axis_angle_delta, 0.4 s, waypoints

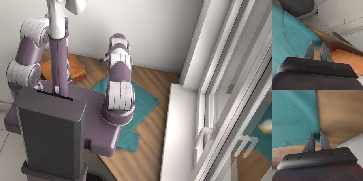R 577 -65 20, 0 0 -100, 43 90 0, 22. L 349 143 23, 1 0 -100, 44 90 0, 24. Base. Camera -857 -313 1604, 65 5 -76, 21 -97 12

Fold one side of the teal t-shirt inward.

right position: 0.0 0.0 -0.3
left position: 0.1 0.0 -0.8; rotation: -0.62 0.79 -0.05 0.1; gripper: 2.1
base: 0.0 0.0 0.0
